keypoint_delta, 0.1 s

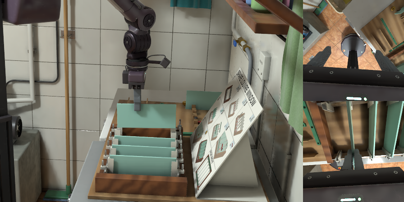R -24 498 1427, 3 100 0, -4 0 -100, 4. L -144 190 2021, 0 100 0, 68 0 -74, 110. Base. Camera 669, 1 32 95, 100 -4 0

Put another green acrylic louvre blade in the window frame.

R500505500500499496500499505 L501501500500499501500499501 B500500500
